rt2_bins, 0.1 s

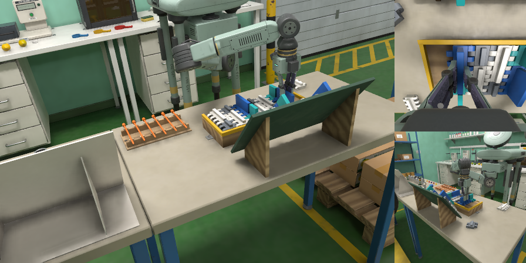R 649 50 938, 0 0 -100, 0 -100 0, 11. Base. Camera 1553 -635 1462, -81 29 -51, 39 91 -10

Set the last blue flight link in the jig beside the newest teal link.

0 128 128 126 128 128 128 254 128 128 128
